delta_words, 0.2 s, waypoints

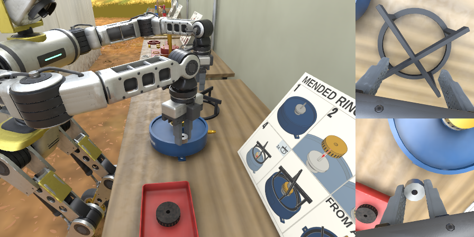R 13 358 493, 0 100 0, 67 0 74, 29. L 88 334 836, 0 100 0, -9 0 100, 78. Base. Camera 458, 0 51 86, 100 1 0

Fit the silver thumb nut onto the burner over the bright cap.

R left 3 up 21 away 31 ccw 9 close 10 L right 0
